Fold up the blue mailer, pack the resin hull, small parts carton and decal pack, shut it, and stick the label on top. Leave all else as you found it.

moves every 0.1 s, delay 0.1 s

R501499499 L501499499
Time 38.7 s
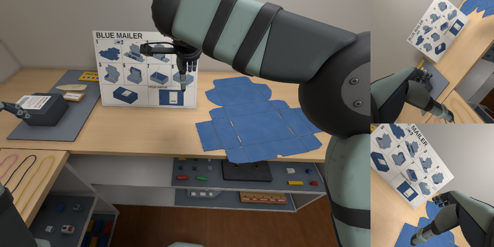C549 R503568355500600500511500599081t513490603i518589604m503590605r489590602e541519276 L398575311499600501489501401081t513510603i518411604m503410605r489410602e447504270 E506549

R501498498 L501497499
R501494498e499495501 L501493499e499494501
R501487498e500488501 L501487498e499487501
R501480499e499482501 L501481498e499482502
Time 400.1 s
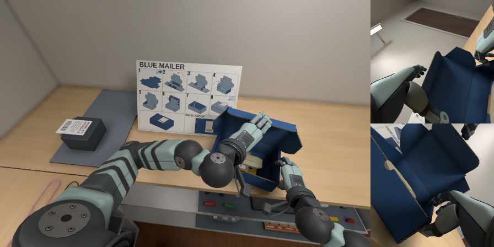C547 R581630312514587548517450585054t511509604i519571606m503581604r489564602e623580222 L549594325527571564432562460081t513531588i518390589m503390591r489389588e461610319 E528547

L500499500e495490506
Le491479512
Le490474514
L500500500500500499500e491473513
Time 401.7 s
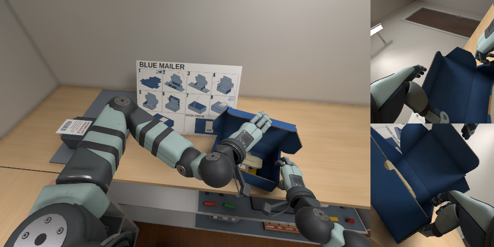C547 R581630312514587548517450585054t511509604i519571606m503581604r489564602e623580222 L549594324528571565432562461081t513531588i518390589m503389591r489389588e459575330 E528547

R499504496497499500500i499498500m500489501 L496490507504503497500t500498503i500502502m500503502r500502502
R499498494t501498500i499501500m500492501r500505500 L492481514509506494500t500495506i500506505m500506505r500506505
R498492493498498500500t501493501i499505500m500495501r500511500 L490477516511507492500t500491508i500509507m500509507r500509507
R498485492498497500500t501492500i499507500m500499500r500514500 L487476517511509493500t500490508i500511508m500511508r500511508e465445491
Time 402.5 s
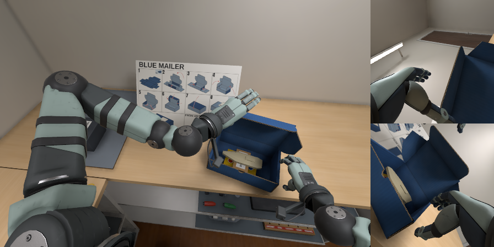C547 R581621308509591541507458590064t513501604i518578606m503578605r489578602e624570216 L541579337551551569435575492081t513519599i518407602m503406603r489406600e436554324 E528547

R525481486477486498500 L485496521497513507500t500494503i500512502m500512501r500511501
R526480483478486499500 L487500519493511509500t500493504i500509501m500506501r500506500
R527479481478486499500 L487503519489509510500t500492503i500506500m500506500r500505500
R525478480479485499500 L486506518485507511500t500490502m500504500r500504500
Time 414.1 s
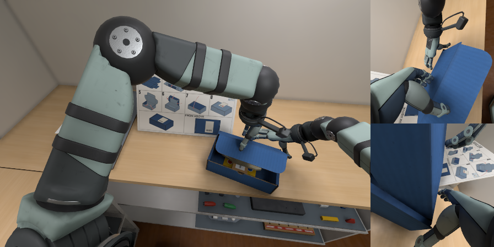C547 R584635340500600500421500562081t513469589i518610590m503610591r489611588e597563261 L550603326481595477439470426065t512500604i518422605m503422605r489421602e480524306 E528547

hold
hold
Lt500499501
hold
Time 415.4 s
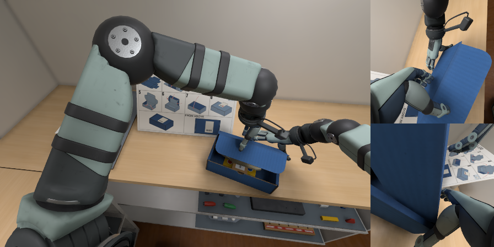C547 R582635338500600500421500562081t513469589i518610590m503610591r489611588e599562260 L550604327484597480439474425066t512500604i518422605m503422605r489421602e480524307 E528547

R498499498 L499513505506500495500
L499514503506500495500
L498515500507500495500e498509508
L497515497508500494500t498496501
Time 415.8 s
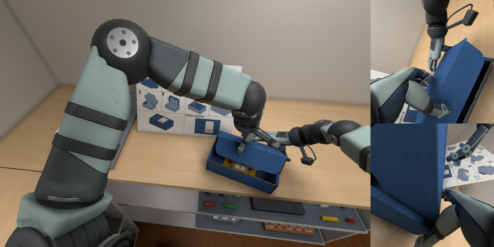C547 R582635338500600500422500562081t513469589i517610590m503610591r489611588e600561259 L551609328491599489437486423067t514502604i518422605m503422605r489421602e478525309 E528547

Ri502500500 L496514496509500493500
L496514495510500492500t498494501
Ri503500499 L496514494510500491500t498492501
L496515494510500492500t498490501
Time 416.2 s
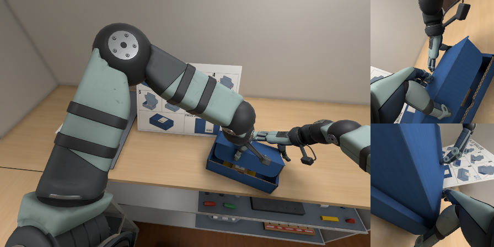C547 R582635338500600500422500562081t513469589i516610590m503610591r489611588e600561259 L550615327501600502436502423070t513504604i518422605m503422605r489421602e477527311 E528547

Ri503500499 L496514495510500493500t498489501
L497509496506500495500t498489501
L498505498502500498500t498488501
L499502500
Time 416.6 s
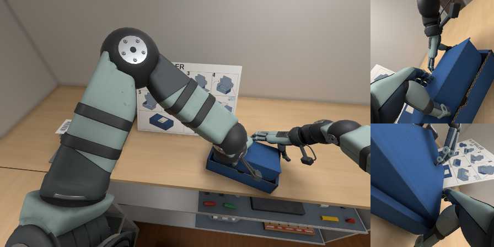C547 R582635338500600500422500562081t513469589i517609589m503610591r489611588e600561259 L549619325510599512437516424069t512502604i517421605m503421605r489421602e480529311 E528547

Ri503501500 Lt498489501
Lt498489501
Lt499489501i500502501m500502501
hold
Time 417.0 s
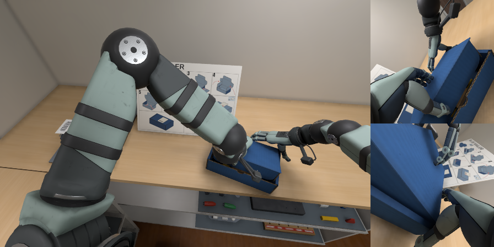C547 R582635338500600500422500562081t513469589i517610589m503610591r489611588e600561259 L549619325510599512437516424067t512500605i518421605m503420605r489421602e480529311 E528547

Lm500503500
Ri503500501 L500502500t500494500m500501500r500501500
Ri504500501 L504503499497500503500t501492500i500504500m500502499r500504500
L507503496494500505500t501487500i500507500m500504500
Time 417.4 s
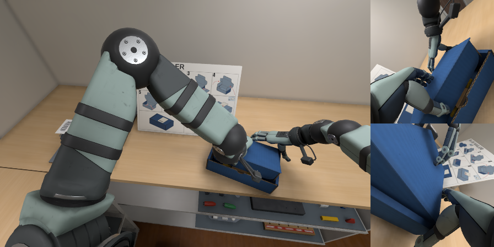C547 R582635338500600500422500562081t513469589i517611589m503610591r489611588e600561259 L549619325510599512437516424066t512500605i517421606m503421605r489422602e480529311 E528547

R499500498 L509504494491501507500t501485500i500508500r500503500
L509506494489501509500t501488501i501506501m501503501
L507509495486501511500t500492501i502504501m501502501
L504511497484502512500t499494501i502503501
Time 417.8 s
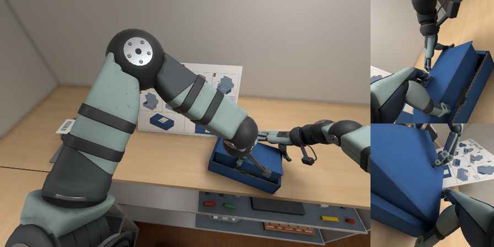C547 R583634338500600500422500563081t512469589i518610590m503610591r489611588e601562259 L552619324501600502437503422068t514501604i515421605m501420605r489425602e483529311 E528547

Ri503501499 L503512498485502511500i502503501m502502501
L503512499488502509500t497486501i502505501m502503501
L501506498493501505500t499502499i501499499m501500500r500496500
L498503497i501497499
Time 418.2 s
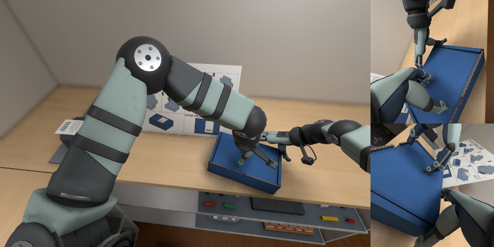C547 R582635338499600500422500562081t513469589i519611589m503610591r489611588e600561258 L552622323489598486438482424056t513493605i517425606m503424605r489425602e484532311 E528547

Lm501498500
Ri501499500 Li501497500
Ri501499500 Lt500501500m501499501
Li501497500
hold
Ri500501500 Li501497500e506496494
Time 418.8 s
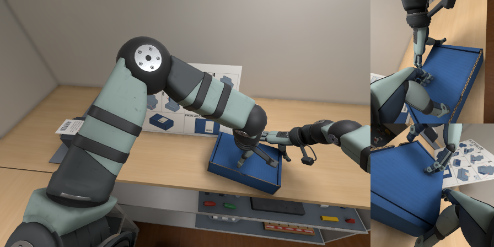C547 R582635338500600500422500562081t513469589i519609590m503610591r489611588e601561259 L552622323488598486438481424065t513500604i517423605m503421605r489422602e485532311 E528547

Lm501500501e511488485
L499503497e514484479
Le516485477
Re499506502 Lm501500501e517487476
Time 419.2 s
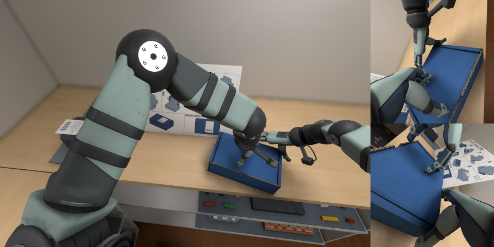C547 R582635338500600500422500562081t513469589i518611589m503610591r489611588e601561259 L552622323488598486438481424065t513500604i518422605m503421605r489422602e487527306 E528547

Ri501498501m500499501r500498501 L499502497t500498500i500499500m501501501r500502500e517490476
R503498503500499500500i500495504m500496504r500495504 L499493498t500494501i500503500m500505501r500505500
R508493507500498500500i500495504m500495504r500495504 L498480499498500501500t500491500i500508500m500508500r500508500
R512481505i500496504m500495504r500495504 L488471506498497500500t500489500i500511500m500511500r500510500
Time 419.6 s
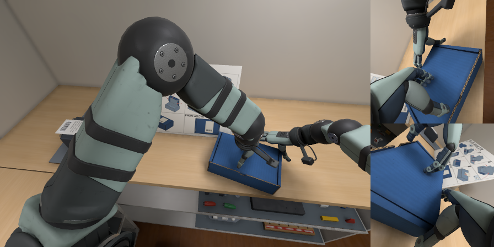C547 R582635338499600500421500562081t513469589i518609591m503609592r489609589e600563259 L552622323487598485438480424063t513498604i518422605m504423606r489423602e492521296 E528547

R513469498i500495504m500495504r500495504 L475471513498493499500t500489500i500511500m500511500r500511500
R513464491501500500500i500495504m500495504r500495504 L464474518498489499500t500495500m500504500r500505500
R511465488502499502500i500494504m500495504r500495504 L458476521498486499500t500494499m500502499r500505500
R510471484504499506500i500494504m500494504r500495504 L455479523497485500500t500502500m500501500r500501500
